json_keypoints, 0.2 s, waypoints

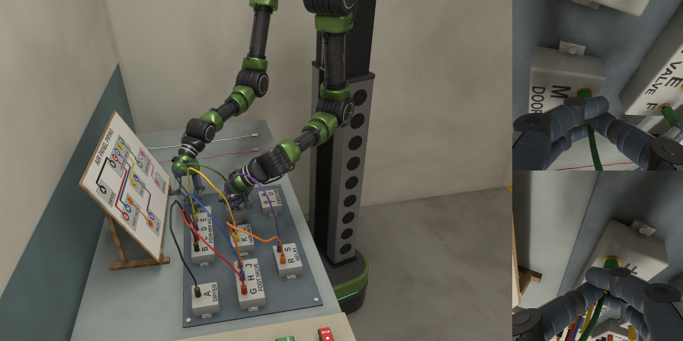R 547 202 79, 11 52 -85, -95 -19 -23, 0, tips 0 -3 142, 12 -1 143, -12 8 147. L 436 253 74, 21 -47 -86, 97 2 23, 0, tips 0 1 142, 12 0 143, -12 -10 146. Base. Camera 691 1212 822, -29 -79 -54, -92 38 -6
{"right": {"points": [533.5, 139.5, 181.1, 556.1, 203.5, 81.7, 537.0, 199.8, 77.0], "thumb": [0.0, -3.4, 142.2], "index": [11.5, -1.0, 143.4], "middle": [-11.5, 8.1, 147.1]}, "left": {"points": [410.6, 309.7, 177.0, 445.7, 253.6, 76.5, 426.2, 253.1, 71.9], "thumb": [0.0, 1.3, 142.1], "index": [11.5, 0.5, 143.4], "middle": [-11.5, -9.6, 145.8]}, "base": [0.0, 0.0, 0.000]}

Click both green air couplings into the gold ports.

{"right": {"points": [533.2, 138.7, 163.6, 555.8, 199.9, 62.3, 536.3, 196.0, 57.7], "thumb": [0.0, 20.6, 126.2], "index": [11.5, -17.0, 133.4], "middle": [-11.5, -18.9, 132.1]}, "left": {"points": [412.2, 309.3, 164.5, 447.1, 254.6, 63.1, 427.6, 254.2, 58.6], "thumb": [0.0, -23.0, 124.6], "index": [11.5, 18.1, 132.4], "middle": [-11.5, 15.8, 132.9]}}
